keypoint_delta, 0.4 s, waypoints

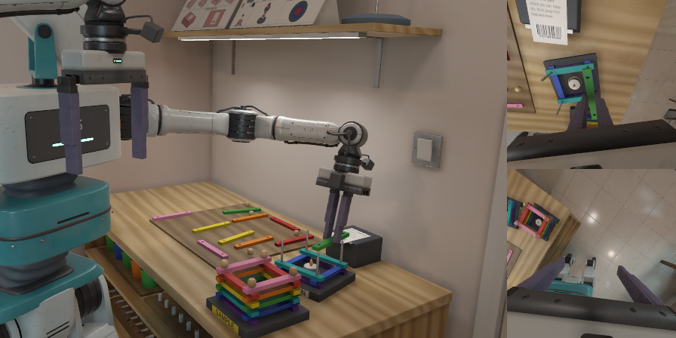R -224 166 765, 0 100 0, -49 0 -87, 128. L 210 435 1155, -16 97 -18, 75 0 -66, 17. Base. Camera 572, 1 23 97, 100 -3 0

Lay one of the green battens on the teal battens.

R500500500 L499525501489501509514501487
